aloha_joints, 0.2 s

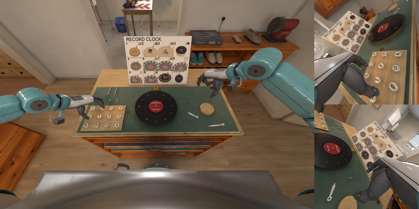R joints 49 56 -40 119 62 -73 18, 472 -233 177, 0 0 -100, 86 51 1, 47, tips 15 5 124, 15 89 124, 6 43 74. L joints 69 83 -88 118 75 -33 0, 406 326 82, 0 0 -100, -80 60 0, 73, tips 15 -3 125, 24 -91 125, 6 -91 125. Torso joints 365. Base. Head 0 55. Camera 121 0 551, 57 0 -82, 0 -100 0
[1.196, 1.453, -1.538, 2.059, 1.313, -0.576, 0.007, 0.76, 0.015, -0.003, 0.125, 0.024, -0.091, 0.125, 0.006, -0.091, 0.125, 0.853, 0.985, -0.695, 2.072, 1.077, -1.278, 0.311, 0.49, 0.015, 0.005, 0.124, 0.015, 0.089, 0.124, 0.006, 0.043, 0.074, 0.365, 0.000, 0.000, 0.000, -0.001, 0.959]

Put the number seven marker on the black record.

[1.184, 1.446, -1.544, 2.051, 1.299, -0.561, 0.011, 0.55, 0.015, -0.013, 0.125, 0.024, -0.079, 0.125, 0.006, -0.080, 0.125, 0.853, 0.985, -0.695, 2.072, 1.077, -1.278, 0.311, 0.49, 0.015, 0.005, 0.124, 0.015, 0.089, 0.124, 0.006, 0.044, 0.075, 0.365, 0.000, 0.000, 0.000, -0.004, 0.960]
